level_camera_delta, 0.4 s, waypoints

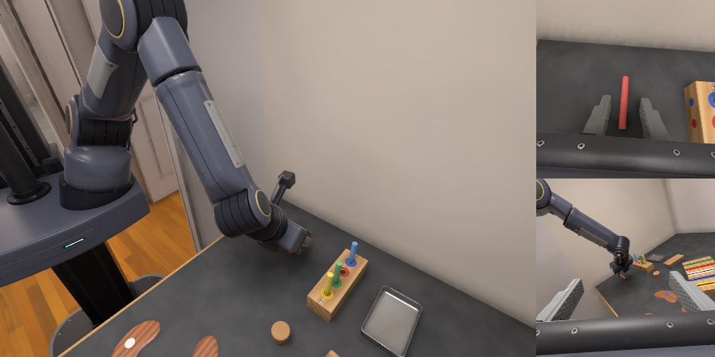R -386 221 159, 94 7 33, 29 30 -91, 110. L 52 441 417, 44 76 48, 73 0 -68, 36. Camera 483, -2 56 83, 100 3 0

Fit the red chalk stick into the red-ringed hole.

R500500500500500500500 L506525509499500500500
